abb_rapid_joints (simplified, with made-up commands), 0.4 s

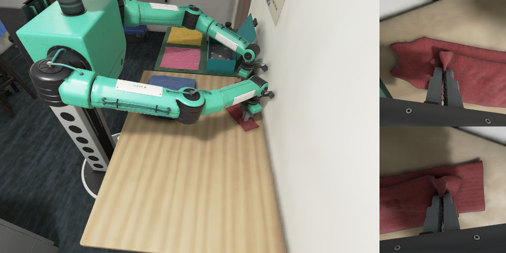R joints 78 -3 -95 40 -95 78 -164, 740 26 23, 0 0 -100, 47 -88 -1, 4. L joints 77 32 -90 61 84 -78 3, 739 283 25, 0 0 -100, -46 -89 0, 4. Torso joints 637. Base. Camera 504 -701 804, -4 63 -77, 100 9 3
T_ROB_R: MoveAbsJ [78.0,-2.8,-94.6,39.8,-94.6,78.0,-164.2], v10, fine, tool0;
T_ROB_R: g_MoveTo 4.1;
T_ROB_L: MoveAbsJ [76.7,31.8,-90.5,60.9,83.5,-78.0,2.7], v10, fine, tool0;
T_ROB_L: g_MoveTo 4.1;
Set_torso [637.2];
Set_base [0.0,0.0,0.0];

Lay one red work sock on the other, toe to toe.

T_ROB_R: MoveAbsJ [77.5,-3.5,-94.6,38.0,-94.7,77.5,-165.2], v20, fine, tool0;
T_ROB_R: g_MoveTo 6.3;
T_ROB_L: MoveAbsJ [76.3,31.1,-90.5,59.5,83.3,-77.4,2.1], v20, fine, tool0;
T_ROB_L: g_MoveTo 6.1;
